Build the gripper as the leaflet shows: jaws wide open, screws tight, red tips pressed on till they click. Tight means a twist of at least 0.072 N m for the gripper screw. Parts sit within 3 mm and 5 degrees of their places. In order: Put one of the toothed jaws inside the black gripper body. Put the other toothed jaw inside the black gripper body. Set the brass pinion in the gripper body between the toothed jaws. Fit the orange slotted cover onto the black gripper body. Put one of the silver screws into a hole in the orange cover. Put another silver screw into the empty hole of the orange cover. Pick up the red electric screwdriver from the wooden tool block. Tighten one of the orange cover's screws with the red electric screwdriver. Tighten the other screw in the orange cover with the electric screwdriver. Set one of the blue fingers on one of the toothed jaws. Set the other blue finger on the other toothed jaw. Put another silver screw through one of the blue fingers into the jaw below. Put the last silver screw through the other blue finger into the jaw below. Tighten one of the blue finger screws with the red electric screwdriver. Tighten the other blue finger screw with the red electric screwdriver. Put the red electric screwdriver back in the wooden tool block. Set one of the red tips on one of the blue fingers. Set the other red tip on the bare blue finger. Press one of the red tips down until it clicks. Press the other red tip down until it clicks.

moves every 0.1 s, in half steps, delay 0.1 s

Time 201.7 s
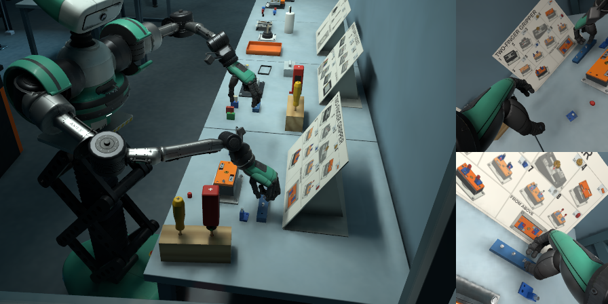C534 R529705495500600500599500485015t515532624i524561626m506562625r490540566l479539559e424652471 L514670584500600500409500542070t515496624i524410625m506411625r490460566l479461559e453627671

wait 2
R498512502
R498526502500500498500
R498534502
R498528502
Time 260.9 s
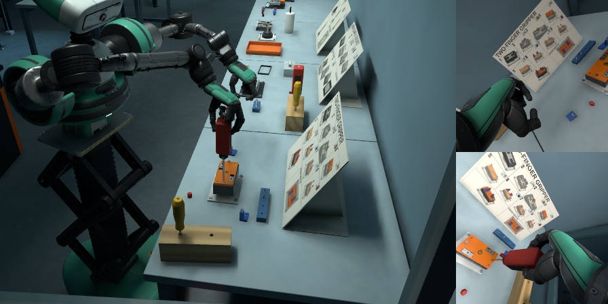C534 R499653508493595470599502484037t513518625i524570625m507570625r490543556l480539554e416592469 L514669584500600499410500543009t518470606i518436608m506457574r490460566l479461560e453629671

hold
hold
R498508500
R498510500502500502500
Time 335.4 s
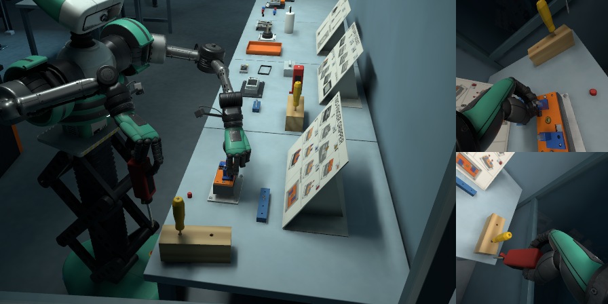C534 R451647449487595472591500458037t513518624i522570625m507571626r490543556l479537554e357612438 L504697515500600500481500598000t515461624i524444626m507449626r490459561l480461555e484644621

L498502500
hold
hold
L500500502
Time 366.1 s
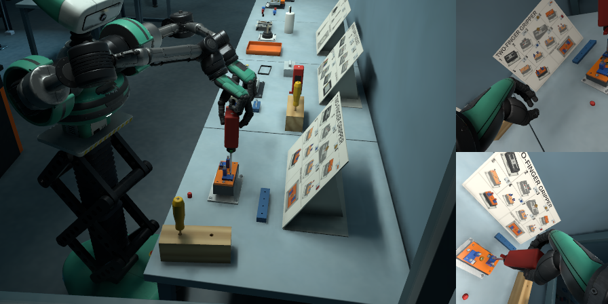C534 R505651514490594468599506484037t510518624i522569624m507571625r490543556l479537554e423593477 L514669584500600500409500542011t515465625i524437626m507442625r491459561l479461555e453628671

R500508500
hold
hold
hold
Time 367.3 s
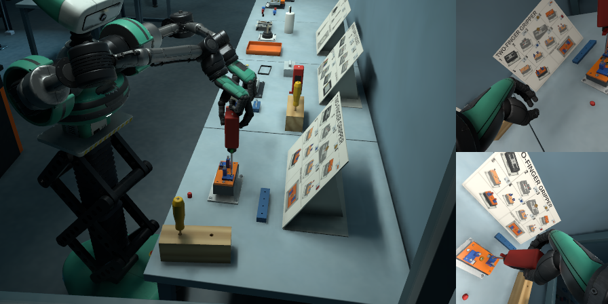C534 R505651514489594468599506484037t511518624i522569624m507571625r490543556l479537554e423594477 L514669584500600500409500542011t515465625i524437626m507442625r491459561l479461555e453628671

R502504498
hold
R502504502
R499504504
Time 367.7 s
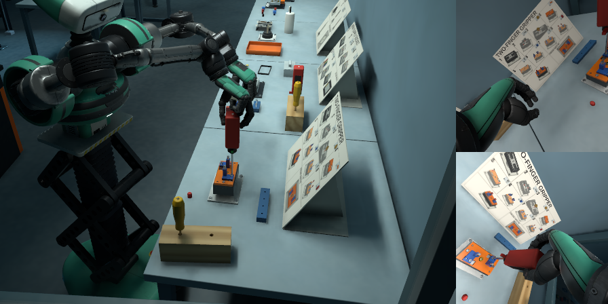C534 R506651514489594468599506484037t511518624i522569624m507571625r490543556l479537554e423594477 L514669584500600500409500542011t515465625i524437626m507442625r491459561l479461555e453628671

R497504504
R495504503
R494504501
R494504497
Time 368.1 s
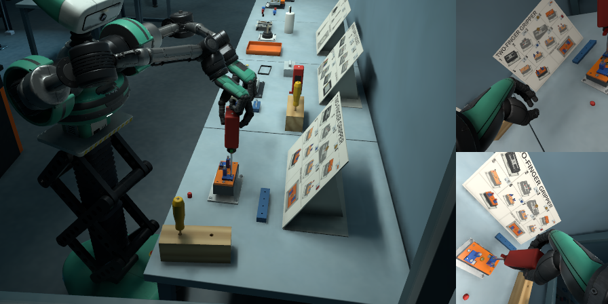C534 R505651515489594468599506484037t511518624i522569624m507571625r490543556l479537554e423594478 L514669584500600500409500542011t515465625i524437626m507442625r491459561l479461555e453628671

R497504493
R499504494
R501504494
R503504496
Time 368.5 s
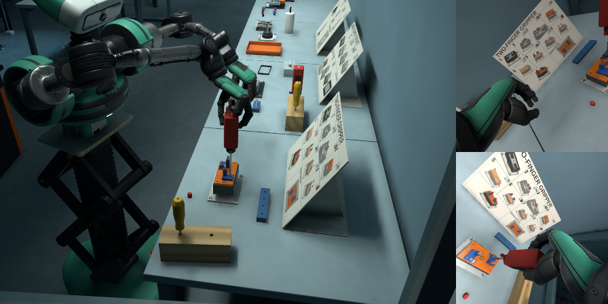C534 R505651514489594468599506485037t511518624i522569624m507571625r490543556l479537554e422593477 L514669584500600500409500542011t515465625i524437626m507442625r491459561l479461555e453628671

R504504499
R506504501
R504502503
R499502504
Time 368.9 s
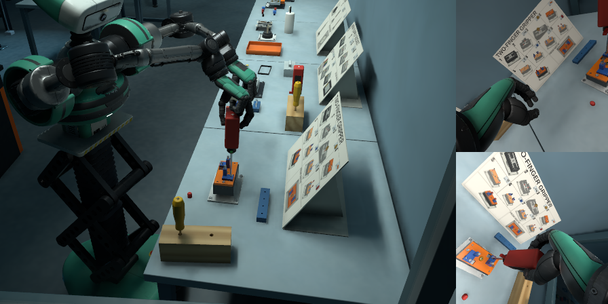C534 R506652514489594468599506484037t511518624i522569624m507571625r490543556l479537554e423594477 L514669584500600500409500542011t515465625i524437626m507442625r491459561l479461555e453628671

hold
R496504501
hold
hold
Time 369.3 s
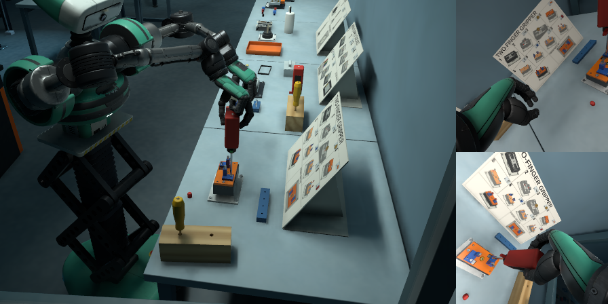C534 R505652514489594468599506485037t511518624i522569624m507571625r490543556l479537554e423594477 L514669584500600500409500542011t515465625i524437626m507442625r491459561l479461555e453628671

hold
hold
R500506498
R500508498
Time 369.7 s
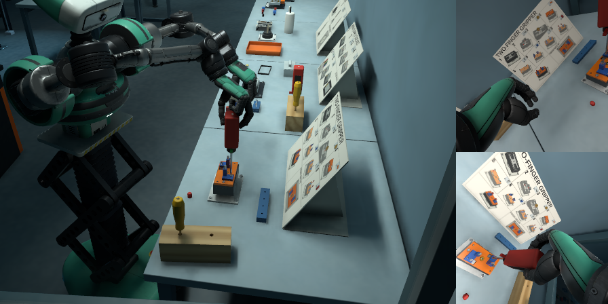C534 R505652514489594468599506485037t511518624i522569624m507571625r490543556l479537554e423594477 L514669584500600500409500542011t515465625i524437626m507442625r491459561l479461555e453628671

hold
R498508500
hold
hold
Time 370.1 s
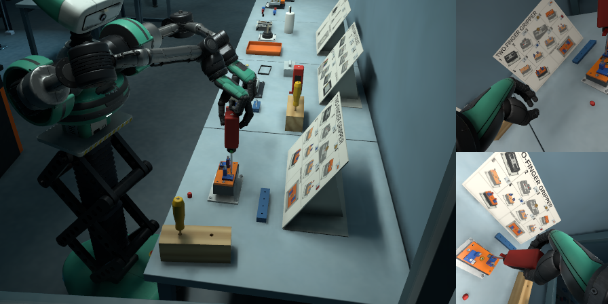C534 R505652514490594468599506484037t511518624i522569624m507571625r490543556l479537554e423594477 L514669584500600500409500542011t515465625i524437626m507442625r491459561l479461555e453628671

hold
hold
hold
R500510498
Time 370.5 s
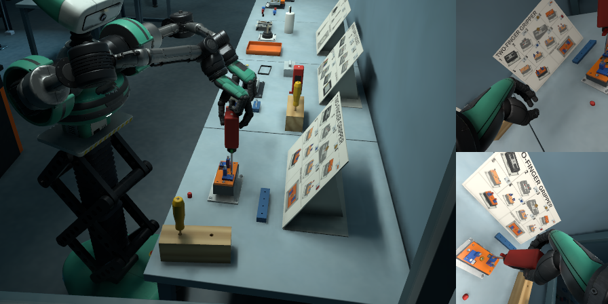C534 R505652514490594468599506484037t511518624i522569624m507571625r490543556l479537554e423594477 L514669584500600500409500542011t515465625i524437626m507442625r491459561l479461555e453628671

hold
hold
hold
hold
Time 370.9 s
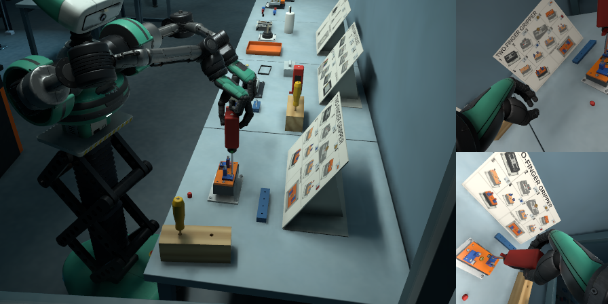C534 R505652514490594468599505484037t511518624i522569624m507571625r490543556l479537554e423594477 L514669584500600500409500542011t515465625i524437626m507442625r491459561l479461555e453628671

hold
hold
hold
hold
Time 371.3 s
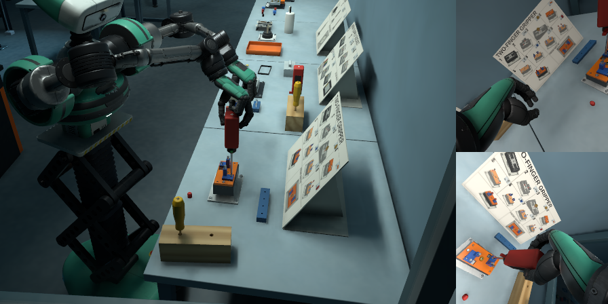C534 R505652514490594468599506484037t511518624i522569624m507571625r490543556l479537554e423594477 L514669584500600500409500542011t515465625i524437626m507442625r491459561l479461555e453628671

hold
hold
hold
hold
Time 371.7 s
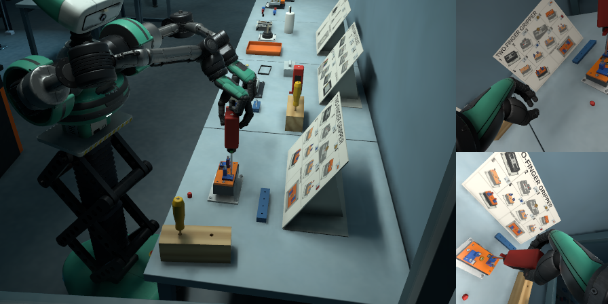C534 R505652514490594468599506484037t511518624i522569624m507571625r490543556l479537554e423594477 L514669584500600500409500542011t515465625i524437626m507442625r491459561l479461555e453628671

hold
hold
hold
hold
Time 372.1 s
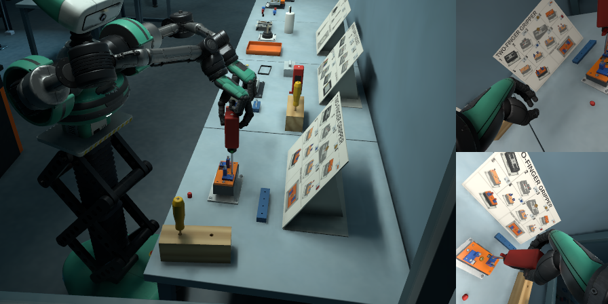C534 R505652514490594468599506484037t511518624i522569624m507571625r490543556l479537554e423594477 L514669584500600500409500542011t515465625i524437626m507442625r491459561l479461555e453628671

hold
hold
hold
R500508500
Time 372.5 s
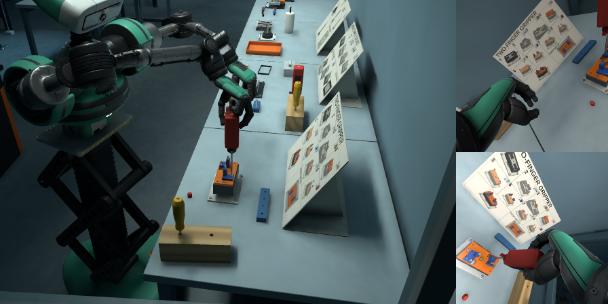C534 R505652514490594468599505484037t511518624i522569624m507571625r490543556l479537554e423594477 L514669584500600500409500542011t515465625i524437626m507442625r491459561l479461555e453628671

R500504500
R500500500
R498496500
R498494500
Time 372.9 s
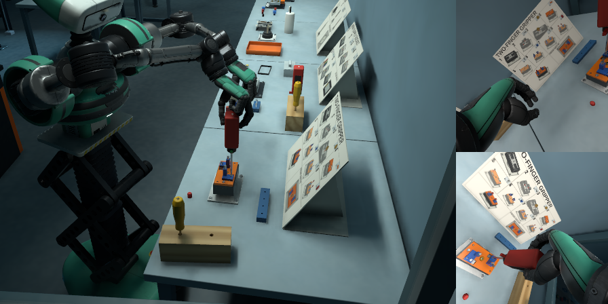C534 R505651514489594468599506484037t511518624i522569624m507571625r490543556l479537554e423594477 L514669584500600500409500542011t515465625i524437626m507442625r491459561l479461555e453628671

R500492500
R500490500
R500490500
hold
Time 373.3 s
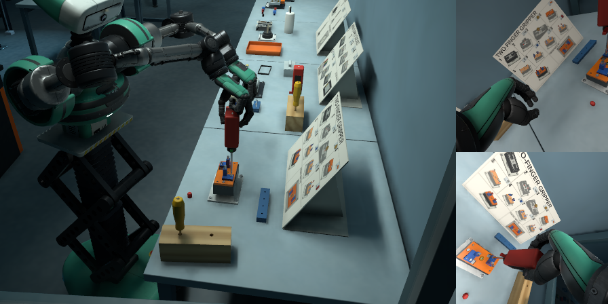C534 R505650514489594468599506484037t512518624i522570625m507571626r490543556l479537554e422593477 L514669584500600500409500542011t515465625i524437626m507442625r491459561l479461555e453628671

hold
hold
R498492500
R498486500
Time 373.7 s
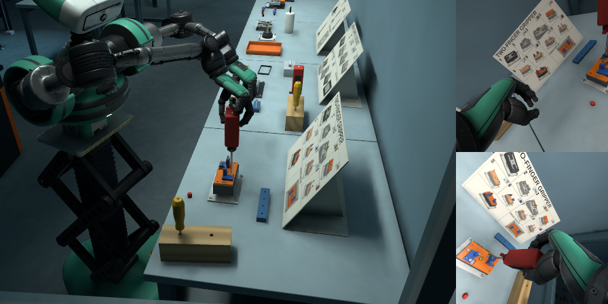C534 R506650514489594468599506484037t512518624i522570625m507571626r490543556l479537554e422593477 L514669584500600500409500542011t515465625i524437626m507442625r491459561l479461555e453628671

R498478500
R500476502
R500480502
R500486502
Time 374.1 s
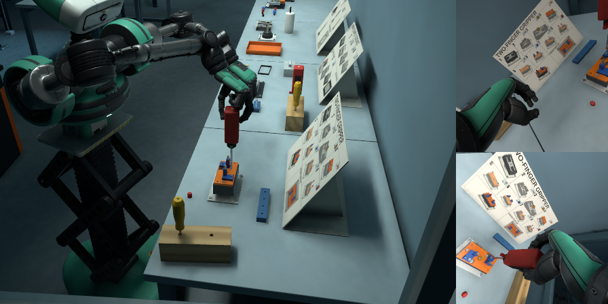C534 R505646514489594468599506484037t512518624i522570625m507571626r490543556l479537554e422592477 L514669584500600500409500542011t515465625i524437626m507442625r491459561l479461555e453628671

hold
hold
hold
hold
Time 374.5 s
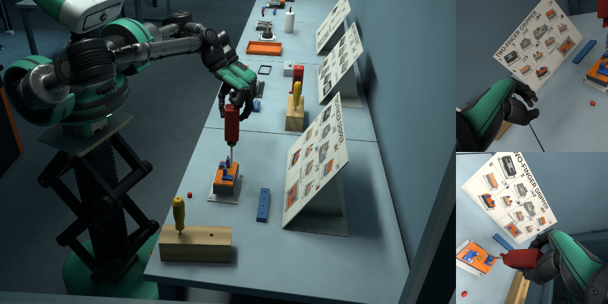C534 R505645514489594468599506484037t512518624i522570625m507571626r490543556l479537554e422592478 L514669584500600500409500542011t515465625i524437626m507442625r491459561l479461555e453628671

hold
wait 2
R500502500
R500510500
R498518500498500500500
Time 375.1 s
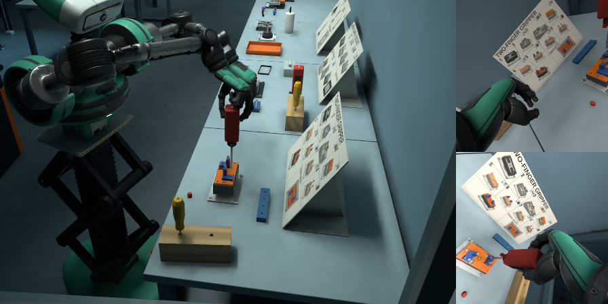C534 R506646514489594468599506484037t512518624i522570625m507571626r490543556l479537554e422592478 L514669584500600500409500542011t515465625i524437626m507442625r490459561l479461555e453628671

R498520500
R498516500
R500510500
R500506500
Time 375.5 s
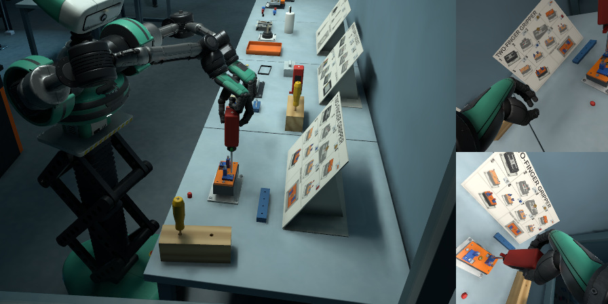C534 R505650514489594467599506484037t512518624i522570625m507571626r490543556l479537554e422593477 L514669584500600500409500542011t515465625i524437626m507442625r491459561l479461555e453628671

R500506502
R498504502
hold
R498498500
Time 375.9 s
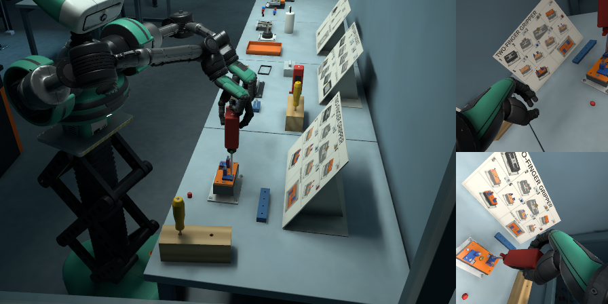C534 R505652514489594467599506484037t512518624i522570625m507571626r490543556l479537554e423594477 L514669584500600500409500542011t515465625i524437626m507442625r491459561l479461555e453628671

R500498500
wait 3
R498500500
R498502500
hold
hold
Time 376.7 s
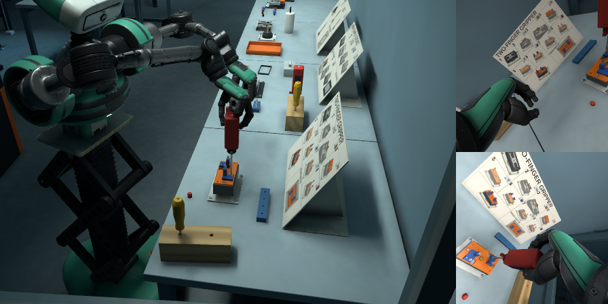C534 R505652514489594467599506484037t512518624i522570625m507571626r490543556l479537554e423594477 L514669584500600500409500542011t515465625i524437626m507442625r491459561l479461555e453628671

R500502500
R500504500
R500506500
R498508502
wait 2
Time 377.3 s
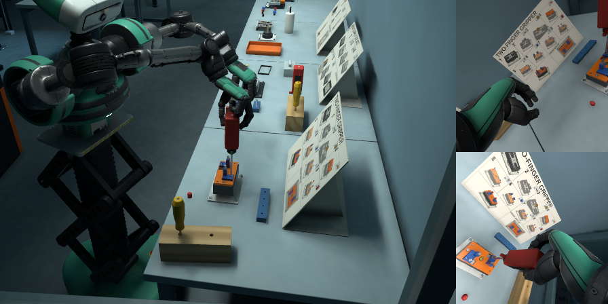C534 R505652514490594467599506484037t511518624i522569624m507571625r490543556l479537554e423594477 L514669584500600500409500542011t515465625i524437626m507442625r490459561l479461555e453628671

hold
R500506498
hold
hold
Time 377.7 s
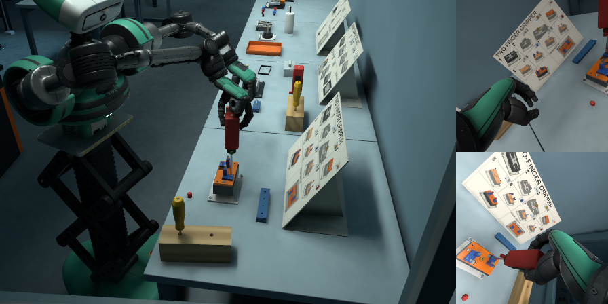C534 R505652514490594467599505485037t510518624i522569624m507571625r490543556l479537554e423594477 L514669584500600500409500542011t515465625i524437626m507442625r491459561l479461555e453628671

hold
R498508500
hold
hold
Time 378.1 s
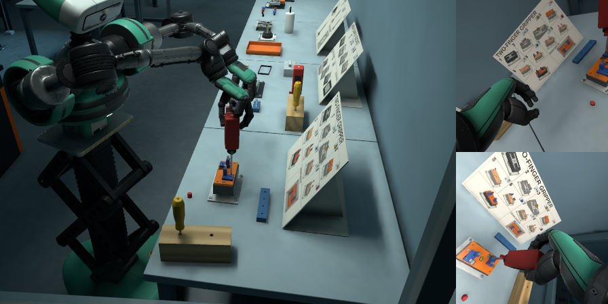C534 R506652514490594467599505485037t508518624i522568624m507571625r490543556l479537554e423594477 L514669584500600500409500542011t515465625i524437626m507442625r491459561l479461555e453628671

R500508498
Rt507517498
hold
hold
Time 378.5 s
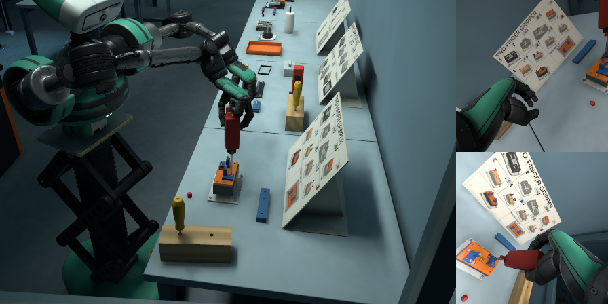C534 R506653514490594467599505485037t507517624i522568624m507571625r490543556l479537554e423594477 L514669585500600500409500542011t515465625i524437626m507442625r491459561l479461555e453628671

hold
hold
hold
hold
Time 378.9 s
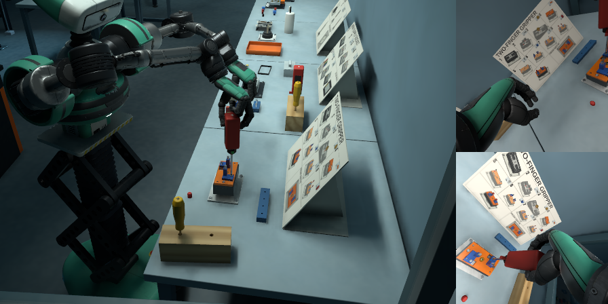C534 R506653514491594467599505486037t507517624i522567624m507571625r490543556l479537554e423594477 L514669585500600500409500542011t515465625i524437626m507442625r491459561l479461555e453628671

R497508495
R497508495
hold
hold
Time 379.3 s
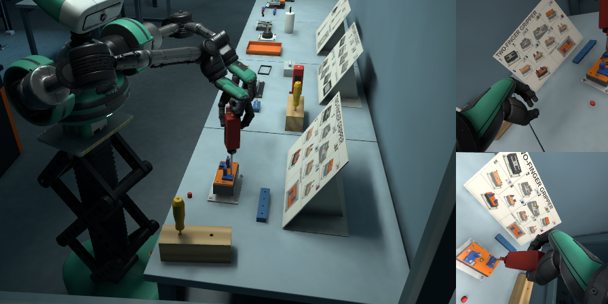C534 R506653514492594468599504487037t504517624i522567624m508572625r490543556l479537554e423594477 L514669585500600500409500542011t515465625i524437626m507442625r491459561l479461555e453628671

hold
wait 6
R499506496
R497502495
R497496495
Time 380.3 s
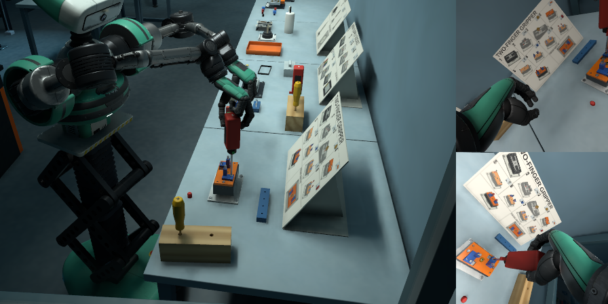C534 R506653514491594468599504486037t504517624i522567624m508572625r490543556l479537554e423594477 L514669584500600500409500542011t515465625i524437626m507442625r490459561l479461555e453628671

R496492497
R498490498
R498488498
hold
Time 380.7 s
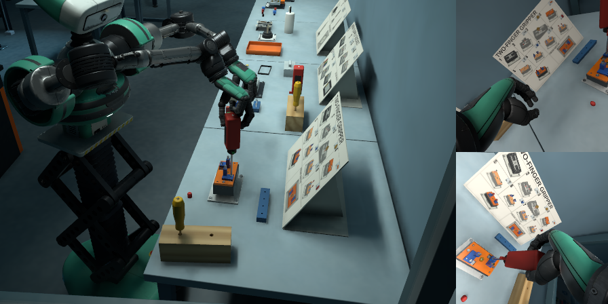C534 R506652514491594468599505487037t506518624i523568624m508572625r490543556l479537554e422594476 L514669584500600500409500542011t515465625i524437626m507442625r491459561l479461555e453628671

hold
hold
R496490499500500502500
R496490501500492502500
R496490501498486502500
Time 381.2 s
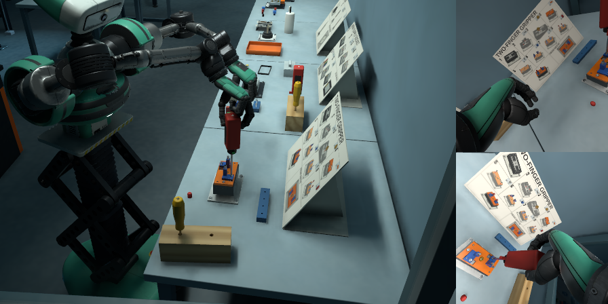C534 R506652514491594468599505488038t507518624i523568624m508573626r490543556l479537554e422594476 L514669584500600500409500542011t515465625i524437626m507442625r491459561l479461555e453628671

R496490501498482502500
R496492501500478502500
R495492503500478502500
R497492504500478500500
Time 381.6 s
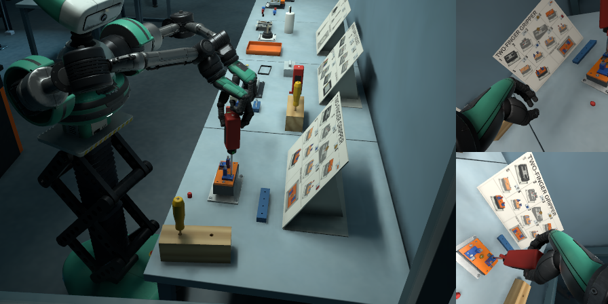C534 R505652514496594466600506504038t511518625i522569625m507572626r490543556l479537554e420595473 L514669584500600500409500543011t515465625i524437626m507442625r491459561l479461555e453628671

R497494504500478500500
R497492504500476500500t502517497
R495496503500476500500t501517497
R496496501502480500500t500517497
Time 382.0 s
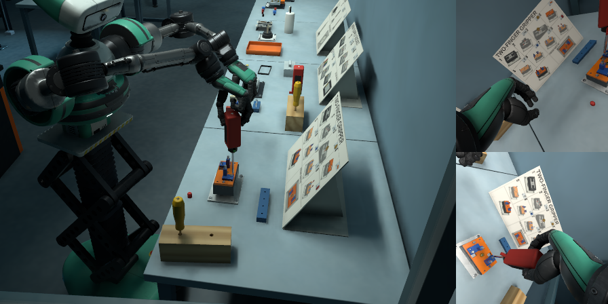C534 R505651514501594465598506520038t513518625i522570625m507571626r490543556l479537554e419596469 L514669584500600500409500542011t515465625i524437626m507442625r491459561l479461555e453628671

R496496499502484500500e492500489
Rt499517497
hold
hold
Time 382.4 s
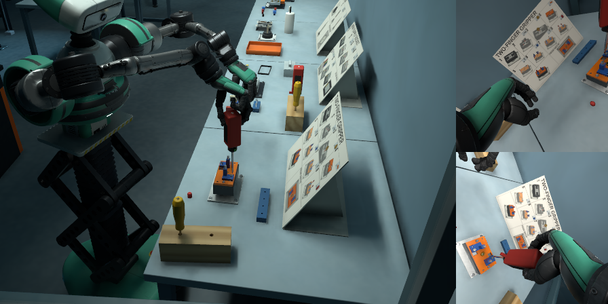C534 R505650514505594466596506529038t512518625i522570625m507571626r490543556l479537554e417596467 L514669584500600500409500543011t515465625i524437626m507442625r491459561l479461555e453628671

R500498500
R500496500 L500496502
R500482500 L498486516
R498464502 L497472536
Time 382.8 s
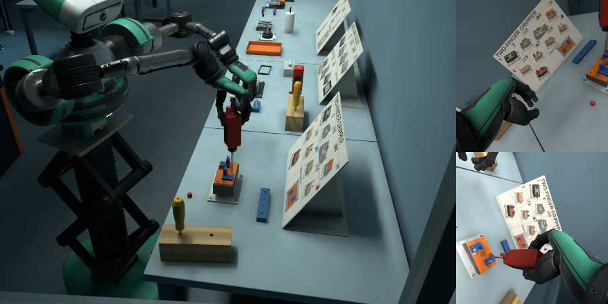C534 R505650514504594466596506529038t512518625i522570625m507571626r490543556l479537554e417596467 L514669585500600500410500543011t515465625i524437626m507442625r491459561l479461555e453628671

R497446504 L496454556
R495440507498504502500 L496444570
R491446519498516500500 L495440576
R485460532500528500500 L496446570
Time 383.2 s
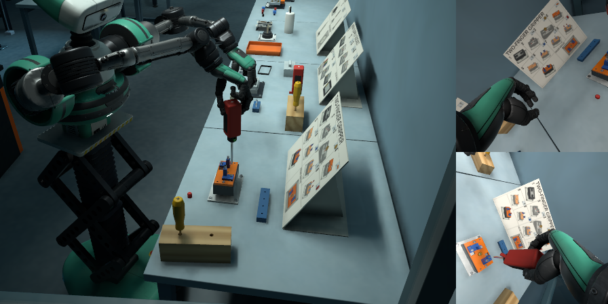C534 R505640515503594466596506527038t512518625i522569625m507571626r490543556l479537554e416593468 L514659596500600500409501542011t515465625i524437626m507442625r491459561l479461555e445625676

R479476543500536500500 L498458554
R479488549500540500500 L499472534
R477496549498540500500 L500486516e496506501
R479502545498536500500
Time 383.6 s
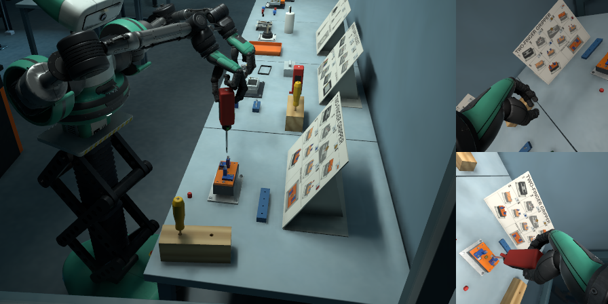C534 R500636524495594466600506502038t512518625i522569625m507571626r490543556l479537554e418588477 L513652606500600499409501543011t515465625i524437626m507442625r491459561l479461555e437623679

R483520532500526500500
R489536521500516500500
R495540507
R498532502500502502500e505504507
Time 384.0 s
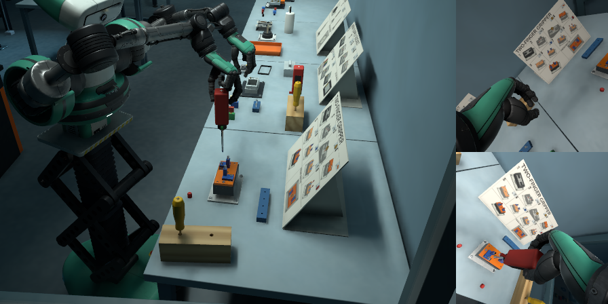C534 R497641530490594467599506485038t512518625i522569625m507571626r490543556l479537554e422586485 L513652606500600500409500542011t515465625i524437626m507442625r491459561l479461555e437624679

R500518500
hold
hold
hold
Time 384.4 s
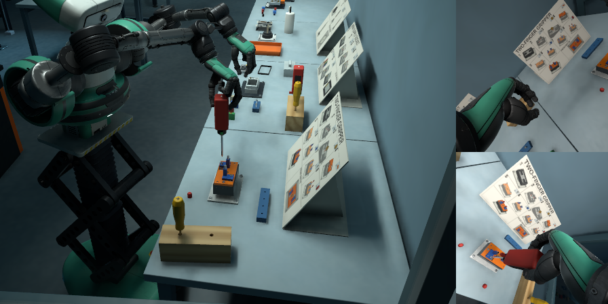C534 R498645530489594467599507485038t512518625i522569625m507571626r490543556l479537554e422587486 L513652606500600500409500542011t515465625i524437626m507442625r491459561l479461555e437624679

hold
hold
hold
R498504500
R498512500
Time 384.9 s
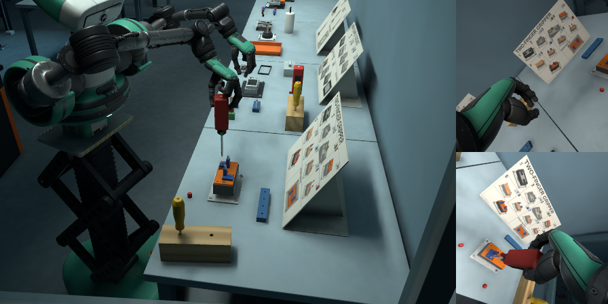C534 R497645530489594468599507485038t512518625i522569625m507571626r490543556l479537554e422587486 L513652606500600500409500542011t515465625i524437626m507442625r491459561l479461555e437624679

R500520500
R500520500
R500516500
R500510500
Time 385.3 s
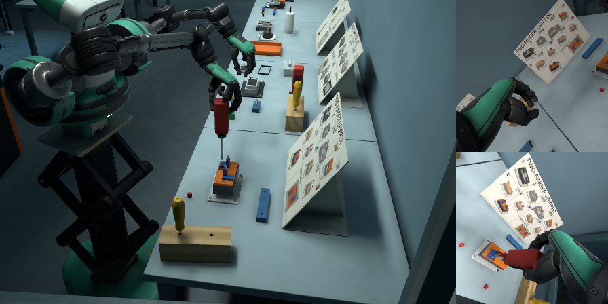C534 R498649530489594468599507485038t512518625i522569625m507571626r490543556l479537554e423588486 L513652606500600500409500542011t515465625i524437626m507442625r491459561l479461555e437624679

R498508500
R498506500
R498506500
R500508500
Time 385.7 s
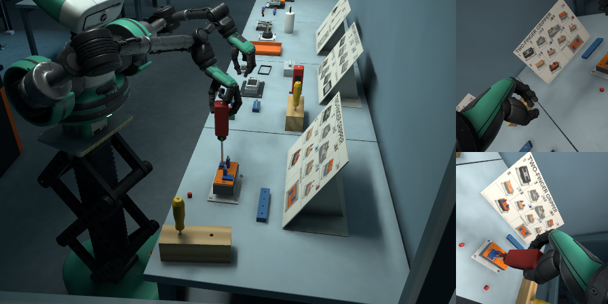C534 R497650530489594467599506485037t511518625i522569625m507571626r490543556l479537554e423589485 L513652606500600500409500542011t515465625i524437626m507442625r490459561l479461555e437624679

hold
hold
hold
R498508500
